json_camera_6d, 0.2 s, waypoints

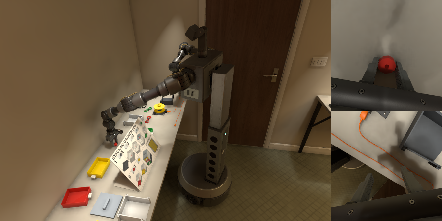R 116 -168 1939, 8 84 54, -56 -41 72, 60. L -415 274 1573, 8 83 55, -39 53 -75, 35. Base. Camera 1068, -8 -84 -54
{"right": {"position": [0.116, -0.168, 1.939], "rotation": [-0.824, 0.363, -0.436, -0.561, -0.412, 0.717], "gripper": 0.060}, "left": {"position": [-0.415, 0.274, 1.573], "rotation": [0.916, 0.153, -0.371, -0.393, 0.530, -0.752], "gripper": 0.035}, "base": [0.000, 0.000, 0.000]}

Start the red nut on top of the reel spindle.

{"right": {"position": [0.116, -0.167, 1.939], "rotation": [-0.825, 0.358, -0.437, -0.559, -0.410, 0.721], "gripper": 0.060}, "left": {"position": [-0.415, 0.274, 1.573], "rotation": [0.916, 0.156, -0.369, -0.392, 0.530, -0.752], "gripper": 0.025}, "base": [0.000, 0.000, 0.000]}
